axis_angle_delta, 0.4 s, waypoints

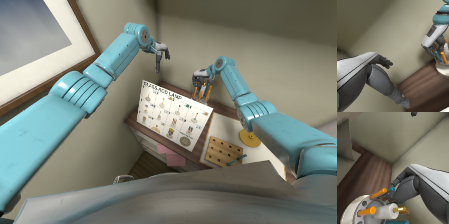R 624 -264 205, 1 1 -100, 84 54 2, 1, tips 16 35 124, 16 57 126, 7 45 63. L 656 -57 355, 10 -11 -99, -80 58 -15, 96, tips 15 12 123, 21 -106 124, 4 -106 125. Base. Camera 99 -10 702, 57 -8 -82, -14 -99 0

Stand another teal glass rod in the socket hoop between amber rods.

right position: 0.0 0.0 -0.3; gripper: 0.0; thumb: 0.1 0.8 -0.2; index: 0.1 -0.7 -0.2; middle: 0.0 0.0 0.0
left position: 0.0 0.0 0.0
base: 0.0 0.0 0.0
